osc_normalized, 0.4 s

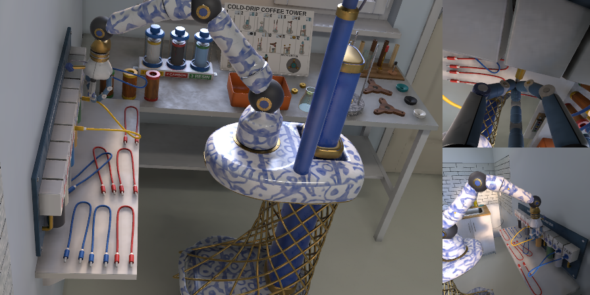R 592 -127 194, 7 -1 -100, -27 -96 -1, 3, tips 0 -10 145, 5 5 144, -10 5 147. Base. Camera 508 1519 1253, -17 -79 -59, -98 11 14

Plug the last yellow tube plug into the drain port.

[0.003, -0.004, -0.006, -0.137, -0.284, 0.289, 0.49, 0.000, -0.033, 0.006, 0.054, 0.023, 0.010, -0.060, 0.035, 0.004, 0.000, 0.000, 0.000]
